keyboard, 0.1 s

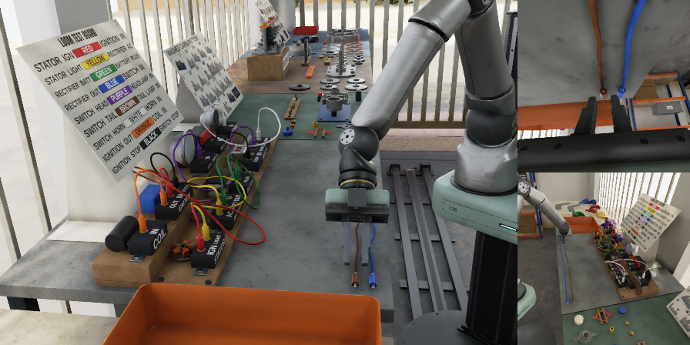R 141 495 780, -13 67 -73, 98 0 -18, 19. Base. Camera 527, -2 39 92, 100 5 0

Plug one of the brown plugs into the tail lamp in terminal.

> a1 f5 s5
